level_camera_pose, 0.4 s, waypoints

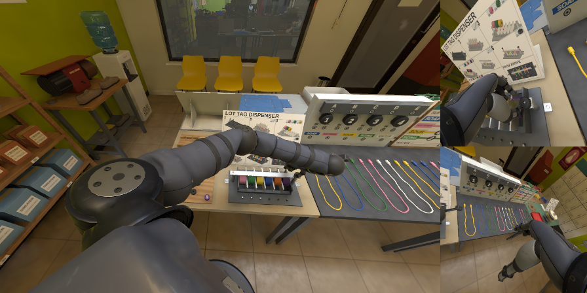R 524 176 71, 0 100 0, 72 0 70, 96, tips 15 -12 123, 21 106 124, 4 106 125, -13 107 122, -28 104 102. L 345 582 399, 0 100 0, 33 0 -94, 14, tips 14 -28 124, 15 -70 125, 6 -44 74, -10 -40 66, -21 -39 59. Base. Head 46 45. Camera 681, 0 71 70, 100 0 0
R631544268500600500572500570096t500500500i500500500m500500500r500500500l500500500 L586645350500600500533500406014t500500500i500500500m500500500r500500500l500500500 B500500500 E500500

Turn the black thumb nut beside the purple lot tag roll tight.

L591645343500600500535500406017t501504501r500500499 E499500
